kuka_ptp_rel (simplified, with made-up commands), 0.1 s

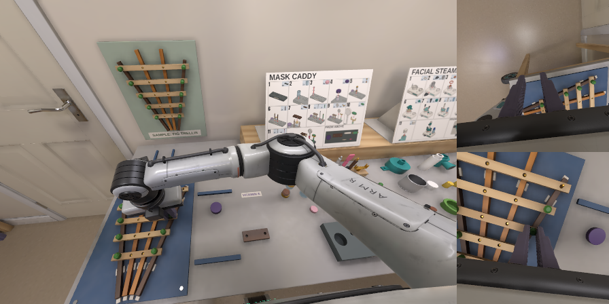R joints 76 -13 -93 80 67 -87 -93, 381 152 47, 16 2 -99, 11 -99 0, 14. L joints 103 101 -89 122 -85 103 -73, 290 460 196, 0 0 -100, 100 -9 0, 30. Torso joints 350. Base. Head -7 45. Camera 151 -10 542, 70 -9 -71, -13 -99 0

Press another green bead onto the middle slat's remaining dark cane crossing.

R: PTP_REL {A1 -0.16, A2 -0.04, A3 -0.13, A4 -0.15, A5 -0.13, A6 0.15, A7 -0.04}
R: GRIP(0.0)
